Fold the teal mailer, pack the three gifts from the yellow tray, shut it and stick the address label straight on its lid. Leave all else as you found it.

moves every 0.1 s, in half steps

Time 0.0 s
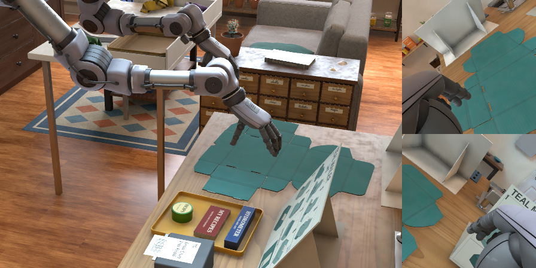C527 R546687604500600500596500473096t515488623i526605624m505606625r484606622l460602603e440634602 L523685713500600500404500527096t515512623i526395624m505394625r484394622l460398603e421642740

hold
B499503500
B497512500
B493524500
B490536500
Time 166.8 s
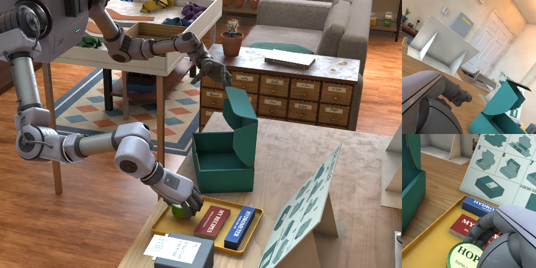C527 R498719582509593536597500477051t514515624i523580625m505582625r487575622l466576609e400691607 L518696734472526408406512532096t515512623i525399626m505393625r484394622l461400604e432696815

R501440498m500494499
R500470500
hold
hold
hold
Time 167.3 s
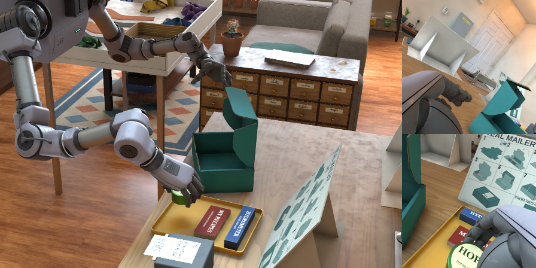C527 R498711582508593536597500477051t514514624i523580625m505582625r487575622l466575609e400689605 L518696734472526408406512532096t515512623i525399626m505393625r484394622l461400604e432696815

R513470516500494497500
R526444534499486494500
R541456557499478492500
R550484577499470489500
R545498594500466490500
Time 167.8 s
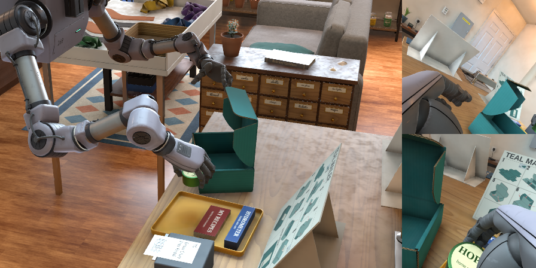C527 R506703594508592537600494493051t514514624i523580625m505582625r487575622l466575609e409690610 L518696733472526408406512532096t515512623i525399626m505393625r484394622l461400604e432696815

R534500598501468493500
R525500598499468494500
R518500600500468497500
R513500601501470498500
R511500600500470500500
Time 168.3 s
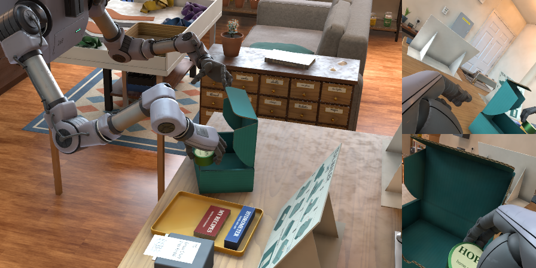C527 R512703622501592539597489524051t514514624i523580625m505582625r487575622l466575609e421694626 L518696734472526408406512532096t515512623i525399626m505393625r484394622l461400604e432696815

R511500600500470500500
R511502600502470501500
R511508597500472503500
R512514593497474503500
R519530581496476507500
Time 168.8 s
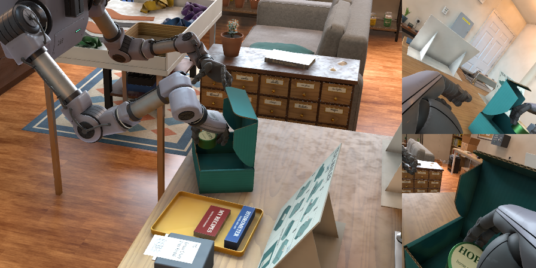C527 R514705649489592536587491549051t514514624i523580625m505582625r487575622l466575609e432694646 L518696734472526408406512532096t515512623i525399626m505393625r484394622l461400604e432696815

R524546566494482511500
R520554545492488509500
R512560526495492506500
R507556511497496503500
R502546501499500502500
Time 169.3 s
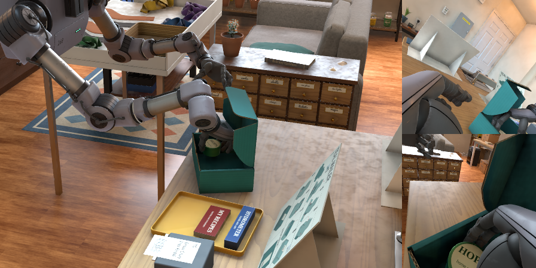C527 R518720660478593531581500559051t514514624i523580625m505582625r487575622l466575609e437690656 L518696734472526408406512532096t515512623i525399626m505393625r484394622l461400604e432696815

R498534499
R498528499
R500514500
hold
hold
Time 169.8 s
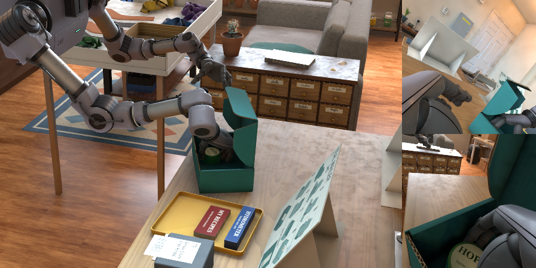C527 R518725660478593531581500559051t514514624i523580625m505582625r487575622l466575609e436691656 L518696734472526408406512532096t515512623i525399626m505393625r484394622l461400604e432696815

hold
Rt502511499i500494499m500496499
Rt501504500i500498500m500499500
Rt500499500i500501500m500501500
Rr500501500l500501500
Rt500499500i500501500m500501500r500502500l500502500
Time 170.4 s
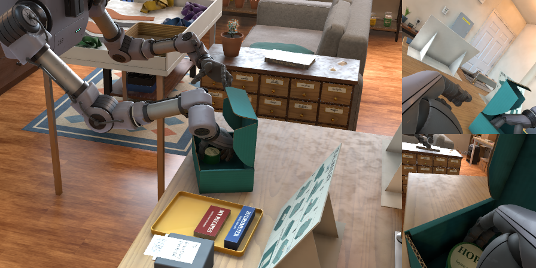C527 R518725660478593531581500558054t515513624i524581625m505583625r487575622l466575609e436691656 L518696734472526408406512532096t515512623i525399626m505393625r484394622l461400604e432696815

Ri500501500m500501500
Rt500497500i500503500m500503500r500504500l499504500
Rt500492500i501506500m500506500r499508500l498508500
Rt500494500m500505500r499511500
Rm500502500l499505500
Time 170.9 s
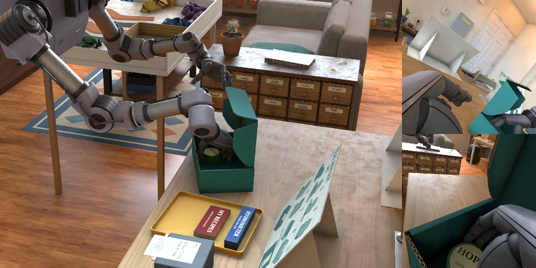C527 R518725660478593531581500558065t515507624i524586625m505588625r486583622l464584610e436691656 L518696734472526408406512532096t515512623i525399626m505393625r484394622l461400604e432696815

R500496500i500501500
R500474500m500499500l500501500
R500448497l500502500
R493426486504504495500
R483416468506508489500
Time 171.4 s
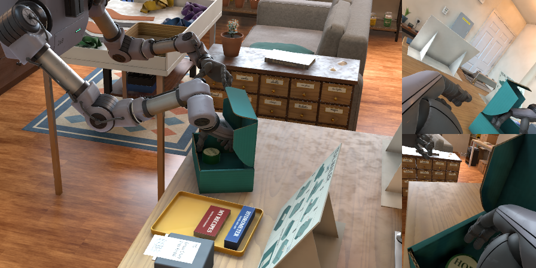C527 R518715659480593532582498557067t515506624i524587625m505588625r486588622l464587610e436691655 L518696734472526408406512532096t515512623i525399626m505393625r484394622l461400604e432696815

R475430433506518489500
R474452399506528492500
R478472379505534494500
R483488370503538497500
R489498372502538501500
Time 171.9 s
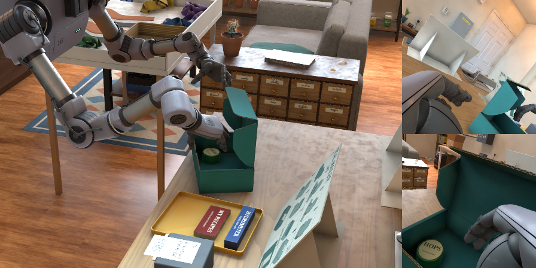C527 R513703632497592538594490534067t515506624i524587625m505588625r486588622l464587610e425694633 L518696734472526408406512532096t515512623i525399626m505393625r484394622l461400604e432696815

R492500372500538500500
R496502370496542502500
R500502373493544505500
R511502382488546505500
R522506391482546509500
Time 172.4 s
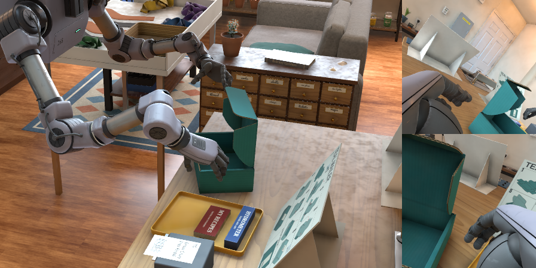C527 R513703597508594533600493495067t515506624i524587625m505588625r486588622l464587610e418689616 L518696734472526408406512532096t515512623i525399626m505393625r484394622l461400604e432696815

R530514403479546513500
R532522417479542516500
R522544448484530510500
R511560478491514505500
R501548496
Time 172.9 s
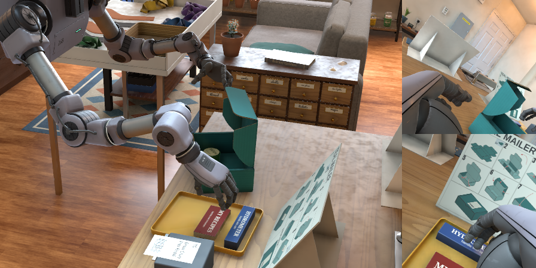C527 R519712578506598518594500465067t515506624i524587625m505588625r486588622l464587610e427685619 L518696734472526408406512532096t515512623i525399626m505393625r484394622l461400604e432696815

hold
hold
hold
R500524500t500499500i500502500m500502500r500502500l500502499
R501546498500502500500t500498500i500503500m500503500r500503500l499503499
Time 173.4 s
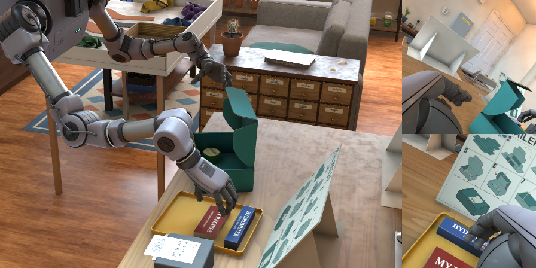C527 R519716577506598517593500464067t515506624i524588625m505588625r486588622l463587609e427686620 L518696734472526408406512532096t515512623i525399626m505393625r484394622l461400604e432696815

R502548501
R502540501l500500501
R500532500l500500501
R498528499
Rl500501500
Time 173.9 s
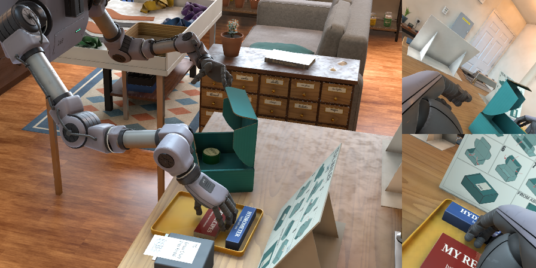C527 R519727577506598517593500464071t515504624i524590625m505590625r485590622l463589609e426688622 L518696734472526408406512532096t515512623i525399626m505393625r484394622l461400604e432696815

R500504500l500501500
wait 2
Rt500502500i500498500m500498500r500499500l501496501
Rt500505500i500495500m500495500r500496500l501495501
Rl501495500
Rt500505500i500495500m500495500r500496500l501496500
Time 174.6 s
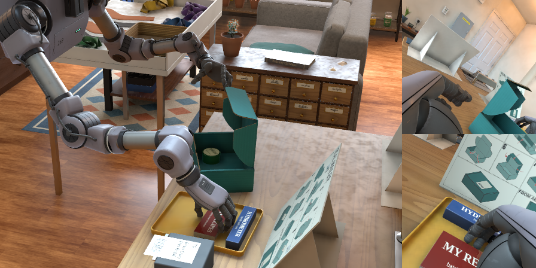C527 R519727577506598516593500464064t515508624i524586625m505587625r486588622l464585610e426688622 L518696734472526408406512532096t515512623i525399626m505393625r484394622l461400604e432696815

Rt500505500i500495500m500495500r500496500l501497500
Ri500495500m500495500r500496500l501496500
Rt500504500i500495500m500495500r500495500l501496500
Rt500499500i500499500m500495500r500495500
Rt501502500i500499500m500499500r501494500l501497500
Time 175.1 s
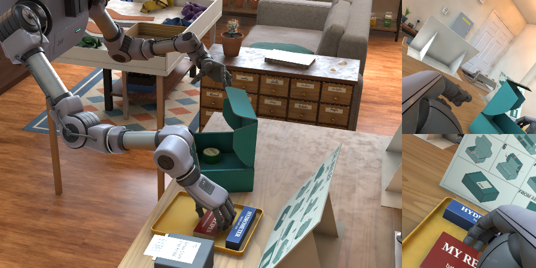C527 R519727577506598516593500464056t515510624i524581626m505581625r486581622l465580610e426688622 L518696734472526408406512532096t515512623i525399626m505393625r484394622l461400604e432696815

Rt501508500i500497500l500501500
Rt501515499i500494500m500499500r500498499l499500500
Rt500517498i500493499
R500498500i499492499m500496499
R500480500r500498500
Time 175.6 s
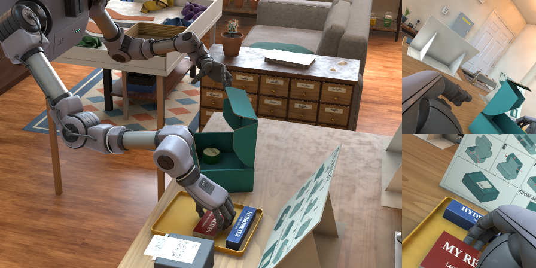C527 R519727578506598517593500464053t515512624i524581625m505581625r486581621l465580610e426688622 L518696734472526408406512532096t515512623i525399626m505393625r484394622l461400604e432696815

R500456500i499491499m500495499
R501434498
R501428498
R501454498
R502482501500500500500
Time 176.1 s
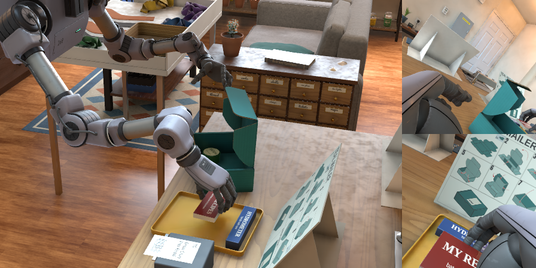C527 R519713577506598516593500464053t515512624i524580625m505581625r486581622l465579610e427685620 L518696734472526408406512532096t515512623i525399626m505393625r484394622l461400604e432696815

hold
hold
R496470515500494500500
R488442534500488500500
R479450558500480500500
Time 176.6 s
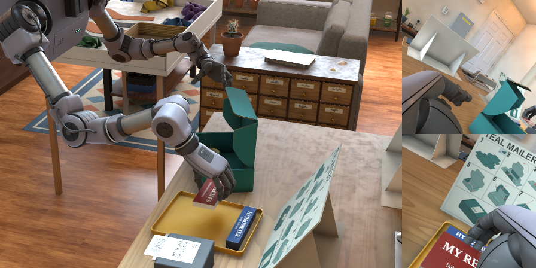C527 R518705583506599516595500469053t515512624i524580625m505581625r486581622l465579610e427686620 L518696734472526408406512532096t515512623i525399626m505393625r484394622l461400604e432696815

R474478579500474500500
R475490593502472501500
R481494596502474501500
R492496595502476501500
R498498597502478501500
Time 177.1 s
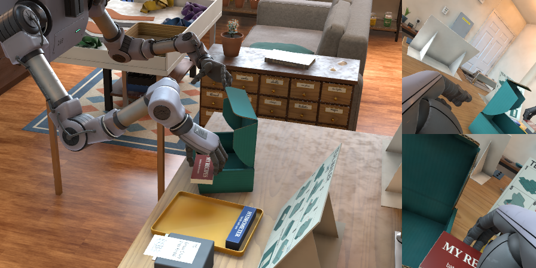C527 R513703608501599517600500493053t515512624i524580625m505581625r486581622l465579610e424694629 L518696734472526408406512532096t515512623i525399626m505393625r484394622l461400604e432696815

R505500598500482500500
R511500597500482500500
R516504594502482501500
R520510586502486501500
R527526571500488500500
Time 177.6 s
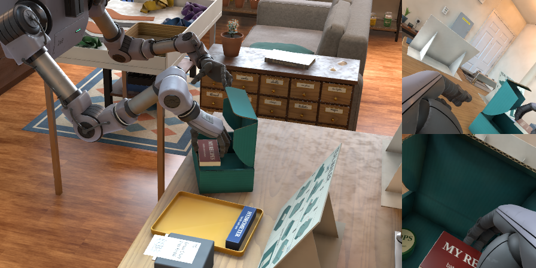C527 R516705633499598517600500507053t515512624i524580625m505581625r486581622l465579610e429696650 L518696734472526408406512532096t515512623i525399626m505393625r484394622l461400604e432696815

R534542554500492500500
R537552530
R535556511500498500500
R529554503
R523548501
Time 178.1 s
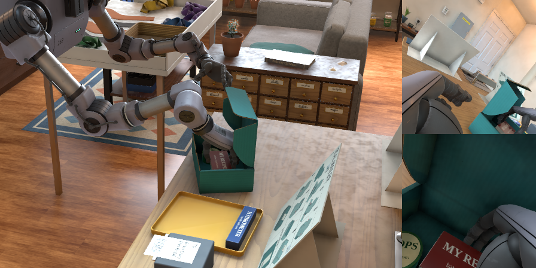C527 R525719639497598517599501511053t515512624i524580625m505581625r486581622l465579610e432695656 L518696734472526408406512532096t515512623i525399626m505393625r484394622l461400604e432696815

R517542501
R513536500
R506528499
R501524498
R500514500
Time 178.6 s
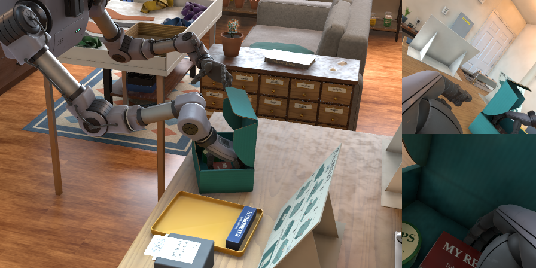C527 R527728639498598517599500511053t515512624i524580625m505581625r486581622l465579609e432695656 L518696734472526408406512532096t515512623i525399626m505393625r484394622l461400604e432696815

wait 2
R500500500t500508500i500496500m500498500r500499500
Rt499500500i500499500m500499500r500500501
Rt500499500i500501500m500501500r500501500l500501500
hold
Rt501500500i500501500m500502500r500502499l500502500
Rt500499500i500502500r500502500l500502500
Rt500495500i501505500m500506500r500505500l499505500
Rt500493500i501507500m500507500r499506500l498507500
Rt500495500
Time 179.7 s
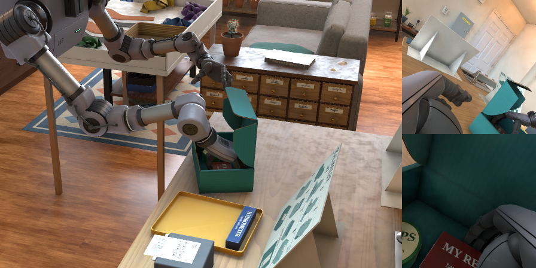C527 R528728639498599517599500511065t515506624i524586625m505586625r486586622l464586610e432695656 L518696734472526408406512532096t515512623i525399626m505393625r484394622l461400604e432696815

Rt500498500m500504500
Rl500501500
Rt500501500m500501500
R498488499
R496464499m500499500
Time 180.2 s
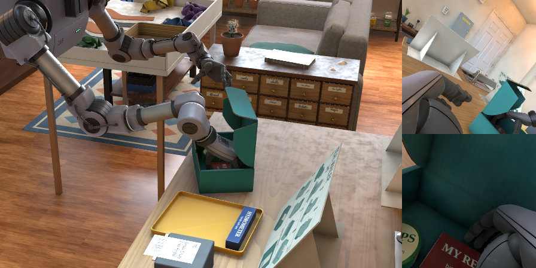C527 R527726639498599517599500511070t515505624i524589625m505590625r486588622l463588609e432695656 L518696734472526408406512532096t515512623i525399626m505393625r484394622l461400604e432696815

R486440499
R468426497
R455422486500502500500
R448424465502504501500
R454438434502510501500
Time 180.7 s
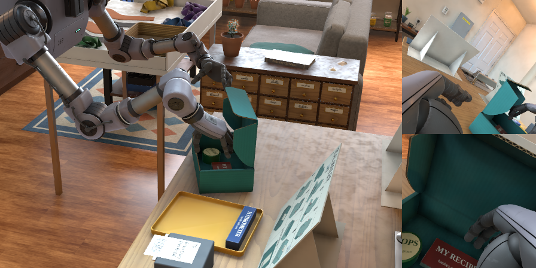C527 R517706633499598517600499508069t515505624i524589625m505589625r485588622l463588609e430696654 L518696734472526408406512532096t515512623i525399626m505393625r484394622l461400604e432696815

R467466401500516500500
R480488380500518500500
R492496374502520501500
R509498373501524498500
R528498378501524496500
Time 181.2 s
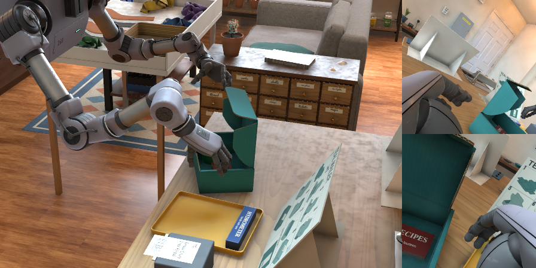C527 R515703600503598518599499488069t515505624i524589625m505589625r485588622l463588609e425692628 L518696734472526408406512532096t515512623i525399626m505393625r484394622l461400604e432696815

R548496384502526494500
R565496393502526494500
R570500402501524493500
R565508414499522492500
R552528434499518492500
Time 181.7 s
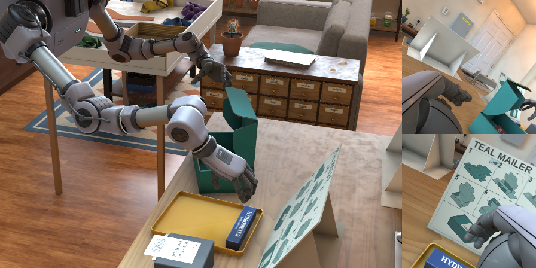C527 R532703573513597520594495467069t515505624i524589625m505589625r485589622l463588609e437674618 L518696734472526408406512532096t515512623i525399626m505393625r484394622l461400604e432696815

R529552464498510496500
R512552489
R504528501498502499500
hold
hold
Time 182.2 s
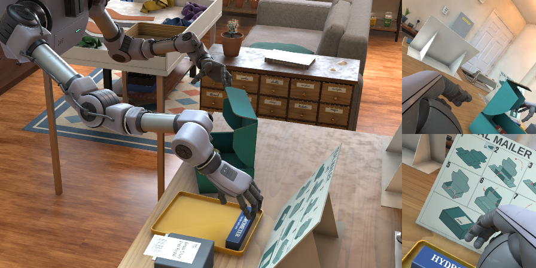C527 R535711570514597519593493464069t515505624i524589625m505589625r485589622l463588609e441669618 L518696734472526408406512532096t515512623i525399626m505393625r484394622l461400604e432696815

hold
R503510500t500503500i500496500m500496500r500496500l501497500
R503520500t500507500i499493500m500493500r501493500l501494500
R503522500t500510500i499490500m500490500r501490500l502491500
R501522498t500502500i500499500m500499500r500495500l501496499
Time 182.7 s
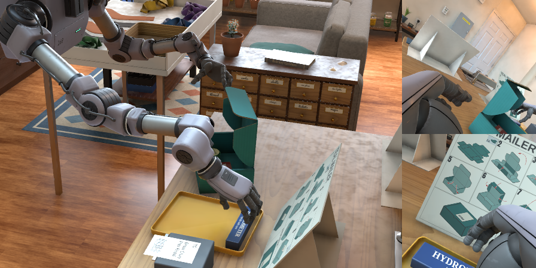C527 R535715570514597519593493464054t515512624i524581625m505581625r486581622l465580610e441668618 L518696734472526408406512532096t515512623i525399626m505393625r484394622l461400604e432696815

R501520498t501507500i500497500m500499500r500496500l501497499
R503522500t500501500i500498500m500498500l500501500
R503524500t500504500i500495500m500495500l500499500
R503526500t500503500i500498500m500498500l500499500
R501526498t500510499i500495500m500498500
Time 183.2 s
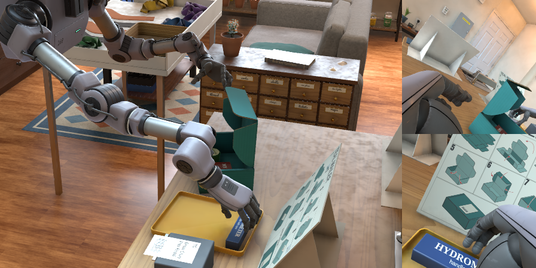C527 R536722570514597519593493464047t515516624i523578625m505579625r486578622l465579609e443665618 L518696734472526408406512532096t515512623i525399626m505393625r484394622l461400604e432696815

R500522500t500501500i500499500m500499500
R500514500
R500506500
hold
Rt500499500
Rt500501500i500498500m500499500r500498500l500499500
Rt500505500i500495500m500495500r500495500l501495500
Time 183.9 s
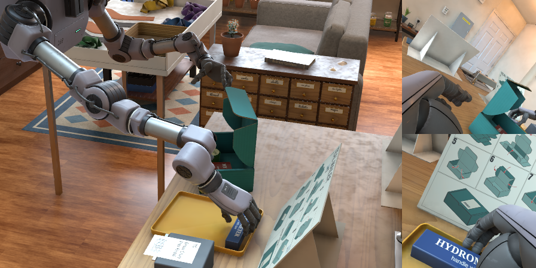C527 R536725570514597519593493464045t515517624i523577625m505578625r486578622l465578609e444663618 L518696734472526408406512532096t515512623i525399626m505393625r484394622l461400604e432696815

hold
Rt500505500i500495500m500495500r500495500l501495500
Rt500504500i500495500m500495500r500495500l501495500
Rt500504500i500495500m500495500r500495500l501495500
Rt500504500i500495500m500495500r500495500l501495500
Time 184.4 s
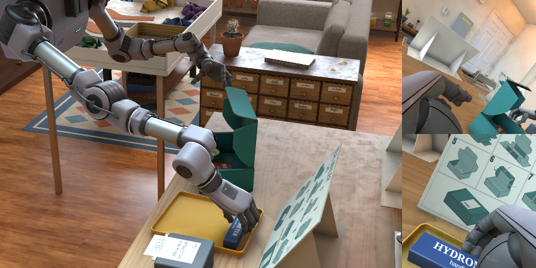C527 R536725570514597519593493464032t515523625i523570626m505570625r487570622l467570609e444663618 L518696734472526408406512532096t515512623i525399626m505393625r484394622l461400604e432696815

Rt500499500i500499500m500498500r500495500l501495500
Rt500506499i500498500r500495500
Rt501513497i500495498m500499499r500499500
R500496500t501517496i499493498m500498499r500497499
R500478500
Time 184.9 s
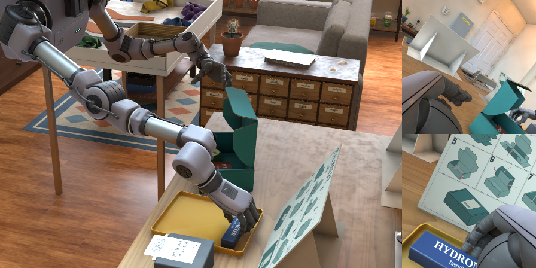C527 R536724570514597519593493464030t515524624i522568625m505569625r487568622l468566610e444663618 L518696734472526408406512532096t515512623i525399626m505393625r484394622l461400604e432696815

R500456500i499491498m500496499l500498500
R500438500
R500430500
R500456500l500498500
hold
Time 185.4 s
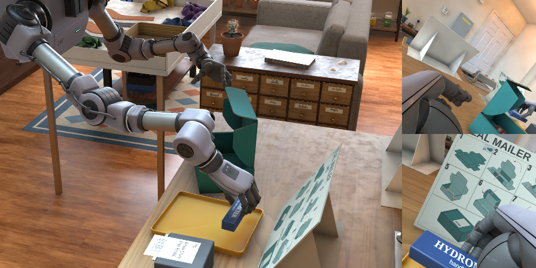C527 R536710570515597519593493464029t516524624i522568625m505568625r487567622l468566610e442667618 L518696734472526408406512532096t515512623i525399626m505393625r484394622l461400604e432696815

R500498500
hold
hold
hold
R489472514498498499500
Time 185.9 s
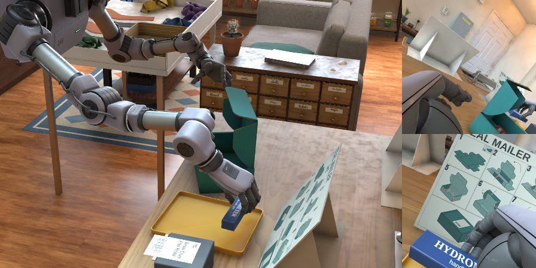C527 R535709570514597519593493464029t516524624i522568625m505568625r487567622l468565610e442667617 L518696734472526408406512532096t515512623i525399626m505393625r484394622l461400604e432696815

R475448531500494497500
R458462551500490497500
R445484567500488497500
R439498577500486497500
R441504578501486496500
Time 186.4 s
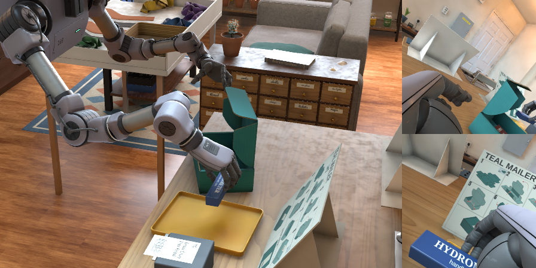C527 R522702586516597518596489473029t516524624i522568625m505568625r487567622l468565610e428685620 L518696734472526408406512532096t515512623i525399626m505393625r484394622l461400604e432696815

R448504582503484497500
R455504587503484497500
R465502590501484496500t499515496l500498499
R476502592501486496500
R489502595500486497500
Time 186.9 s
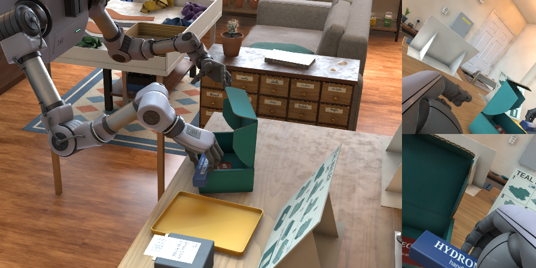C527 R513703610518596520598485486029t515523624i522567625m505567625r487567622l468565609e416699630 L518696734472526408406512532096t515512623i525399626m505393625r484394622l461400604e432696815

R500502598500486497500i499493498l499500500
R506502593501486496500
R510504591503486497500
R516508588501488498500
R522516583500488497500
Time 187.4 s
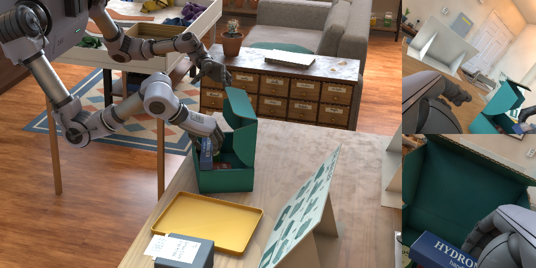C527 R515704636518596523598482498029t515523624i522567625m505568625r487567622l468566609e420703653 L518696734472526408406512532096t515512623i525399626m505393625r484394622l461400604e432696815

R531536559
R539552532500496500500
R544548513
R547538505
R544528503
